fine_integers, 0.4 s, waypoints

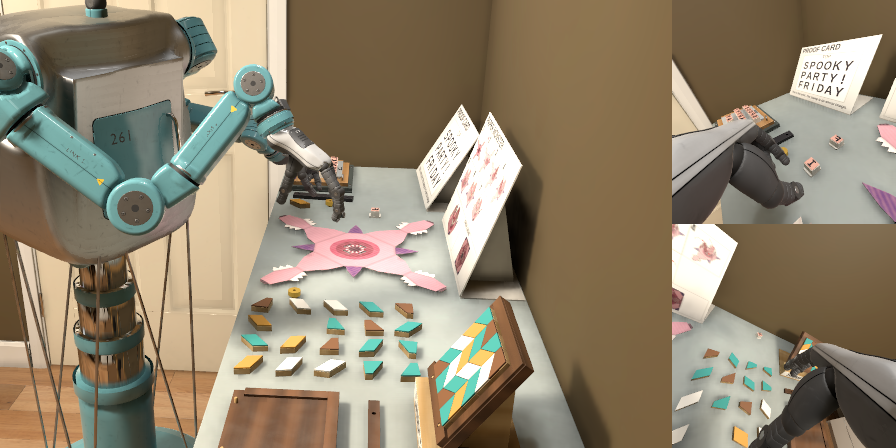R 478 51 257, 0 0 -100, 100 0 0, 96, tips 15 -12 123, 21 106 124, 4 106 125. L 178 544 82, 48 13 -87, 26 -97 0, 17, tips 15 -24 125, 16 -69 126, 7 -44 74. Base. Camera 1149 -997 733, -47 80 -38, 86 52 3
47817,5064,25706,-22214,-22209,4,9600,1505,-1203,12307,2121,10565,12424,405,10634,12532,17784,54363,8170,-29437,-3799,-7864,1740,1508,-2409,12470,1554,-6920,12572,654,-4377,7429,0,0,0

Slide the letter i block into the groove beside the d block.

47804,5068,25694,-22217,-22211,5,9600,1500,-1198,12309,2123,10560,12426,403,10630,12534,21868,58195,6209,-30403,-6740,-1670,2019,1508,-2209,12470,1554,-7120,12572,652,-4386,7445,4,-34,-1
